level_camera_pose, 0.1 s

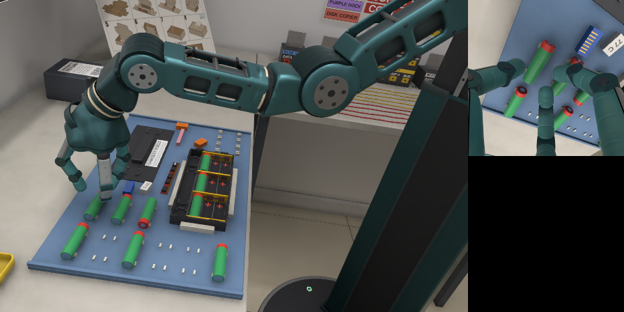R -169 417 503, 0 100 0, 100 0 -7, 30, tips 0 -35 152, 16 9 153, -15 9 153. Base. Camera 1296, 8 54 84, 99 -14 0
R458604376500600500600500493030t500500500i500500500m500500500 B500500500

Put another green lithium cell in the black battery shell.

R458606376500600500600500493030
